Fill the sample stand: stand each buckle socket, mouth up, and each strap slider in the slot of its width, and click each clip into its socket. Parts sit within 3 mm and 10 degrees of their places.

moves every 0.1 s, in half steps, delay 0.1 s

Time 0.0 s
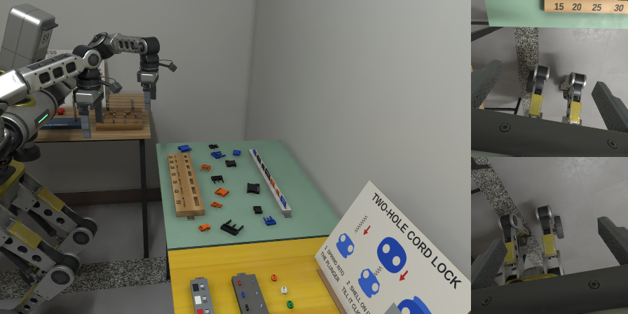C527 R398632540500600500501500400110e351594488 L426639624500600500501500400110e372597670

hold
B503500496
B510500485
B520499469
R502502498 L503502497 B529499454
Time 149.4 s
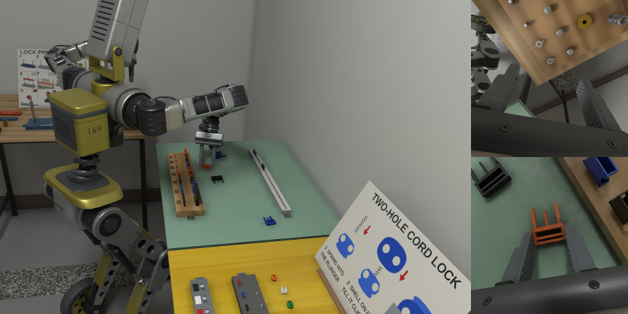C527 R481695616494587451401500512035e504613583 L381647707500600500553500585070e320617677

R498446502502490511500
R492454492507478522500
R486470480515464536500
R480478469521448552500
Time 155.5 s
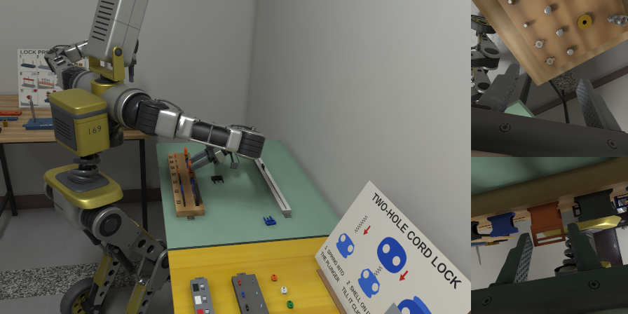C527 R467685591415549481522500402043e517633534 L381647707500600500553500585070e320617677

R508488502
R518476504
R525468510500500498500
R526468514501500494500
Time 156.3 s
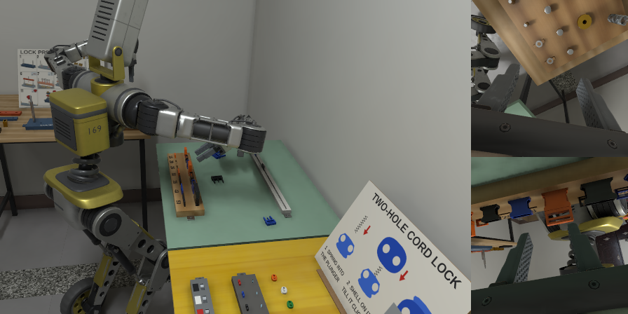C527 R473679600425564485522503402043e518627540 L381647707500600500553500585070e320617677

R506522612526494430500e496456591
R506522618527494424500
R508518621528494422500
R510516621528494422500
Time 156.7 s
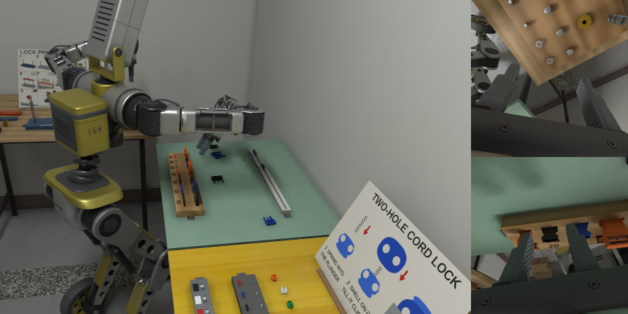C527 R474684623467594497529507405039e515618561 L381647707500600500553500585070e320617677

R509514623526492422500
R510512619523492423500
R509506605519494433500
R508504586517496444500
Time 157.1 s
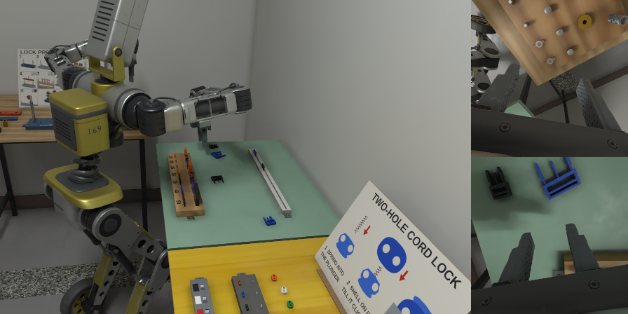C527 R476686649522597513538504408039e501612587 L381647707500600500553500585070e320617677

R505502559511498459500
R504502536506498475500
R505502515503500488500
R501502504
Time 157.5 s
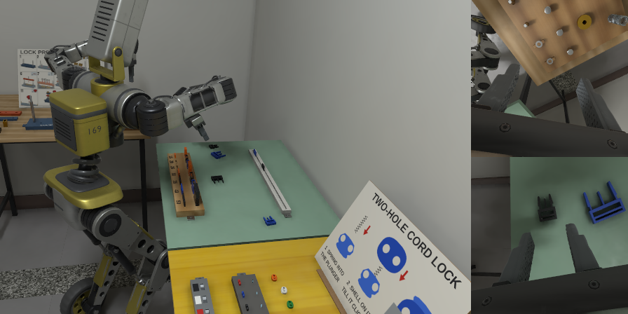C527 R477686660545587520540500409039e492612596 L381647707500600500553500585070e320617677

hold
R500500498500500500500
hold
R502502500
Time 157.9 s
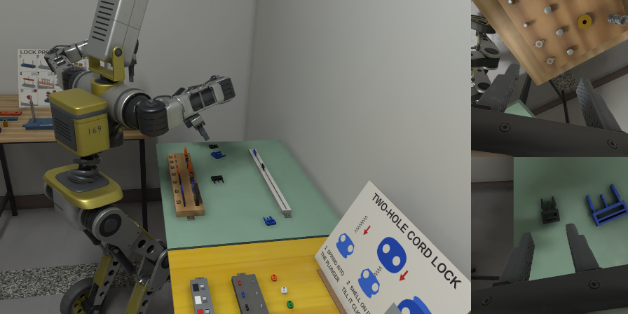C527 R477686660546587520540500408039e492612596 L381647707500600500553500585070e320617677

R504508501
R506514501500502500500
R514526503
R519536506500502500500
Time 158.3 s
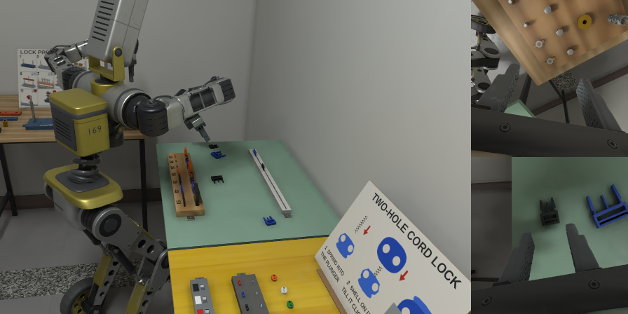C527 R479689661546587520539500408039e492614596 L381647707500600500553500585070e320617677

R523542507
R521540509
R515530507
R509518504
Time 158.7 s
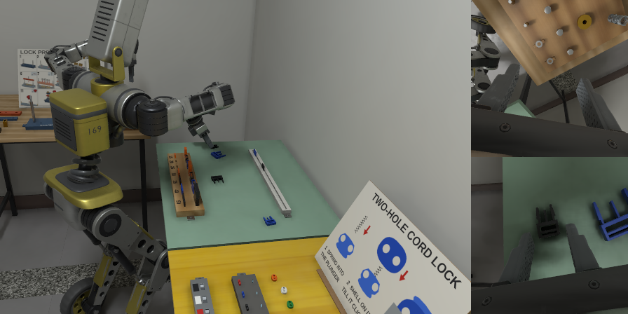C527 R483697662546587519539500408039e492619596 L381647707500600500553500585070e320617677

hold
R502502500
hold
R500500500500500500460
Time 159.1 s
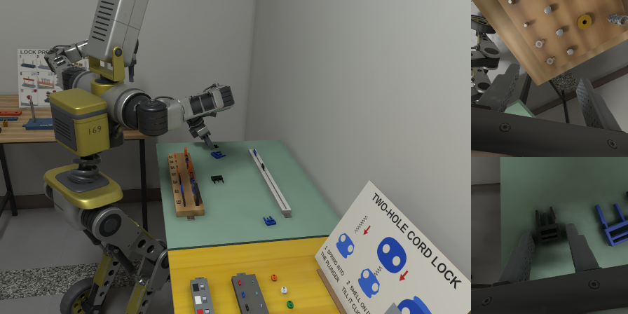C527 R484698662546587520539500408039e492619596 L381647707500600500553500585070e320617677

hold
hold
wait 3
R498488500
R497472497
